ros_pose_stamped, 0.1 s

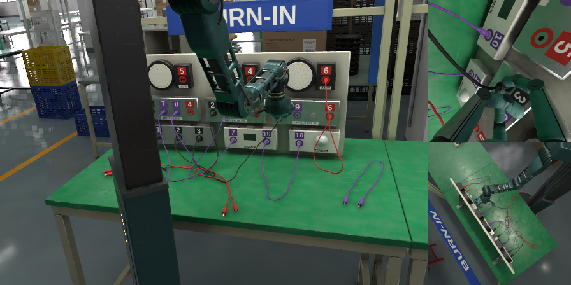R 495 312 183, 46 56 -69, 44 53 72, 23, tips 0 30 106, 13 8 149, -12 7 148. Base. Camera -232 -895 676, 32 87 -39, 93 -37 -7
pose: {position: {x: 0.4953, y: 0.3123, z: 0.1833}, orientation: {x: 0.312, y: 0.865, z: 0.369, w: 0.132}}
gripper: {position: 0.0225}
thumb: {thumb_x: 0.0000, thumb_y: 0.0299, thumb_z: 0.1060}
index: {index_x: 0.0130, index_y: 0.0075, index_z: 0.1487}
middle: {middle_x: -0.0119, middle_y: 0.0069, middle_z: 0.1482}
base: {forward: 0.0000, left: 0.0000, turn_left: 0.000}

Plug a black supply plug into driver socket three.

pose: {position: {x: 0.5028, y: 0.3217, z: 0.1834}, orientation: {x: 0.312, y: 0.864, z: 0.372, w: 0.134}}
gripper: {position: 0.0077}
index: {index_x: -0.0072, index_y: -0.0041, index_z: 0.1359}
middle: {middle_x: 0.0089, middle_y: -0.0050, middle_z: 0.1335}
